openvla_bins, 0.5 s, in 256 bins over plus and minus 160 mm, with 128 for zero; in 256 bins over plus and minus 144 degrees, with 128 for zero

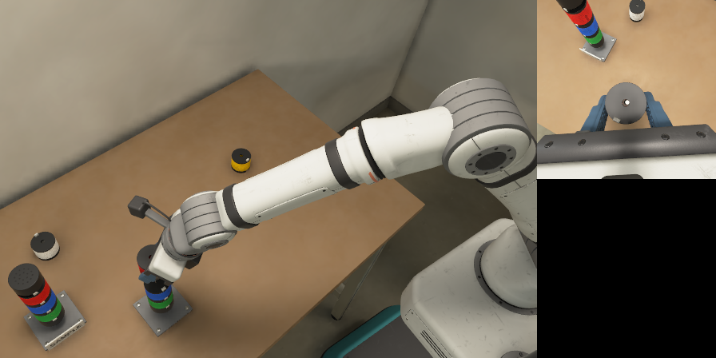R -204 148 858, -53 40 75, 26 -77 59, 49. Camera 1009, 9 -59 -80

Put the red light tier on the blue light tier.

125 149 156 128 128 128 92
